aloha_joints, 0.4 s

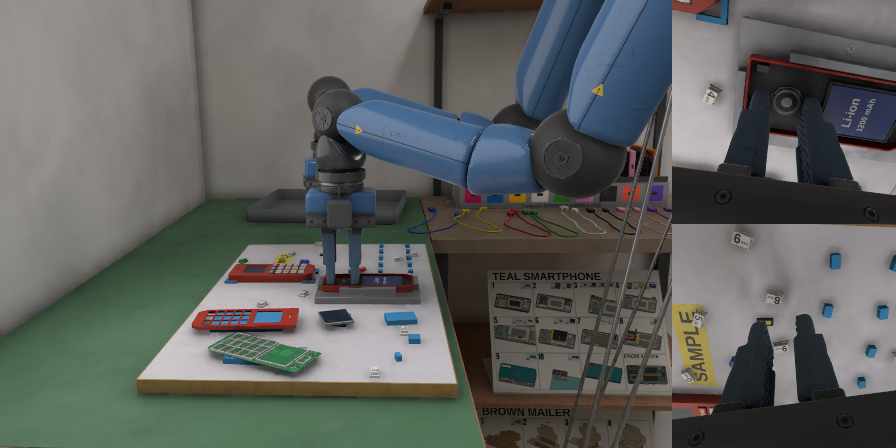R joints 3 13 95 0 -108 -107, 508 -240 68, 0 0 -100, -97 -24 0, 20. L joints -32 17 86 0 -102 123, 471 -27 49, 0 0 -100, -100 -2 0, 24. Torso joints 731. Base. Camera 385 833 322, 11 -97 -22, -99 -10 -3
[-0.555, 0.297, 1.495, -0.001, -1.789, 2.148, 0.25, 0.058, 0.219, 1.663, 0.005, -1.881, -1.872, 0.21, 0.731, 0.000, 0.000, 0.000]

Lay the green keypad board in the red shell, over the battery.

[-0.530, 0.298, 1.546, -0.001, -1.840, 2.178, 0.64, 0.057, 0.219, 1.663, 0.005, -1.881, -1.872, 0.21, 0.731, 0.000, 0.000, 0.000]
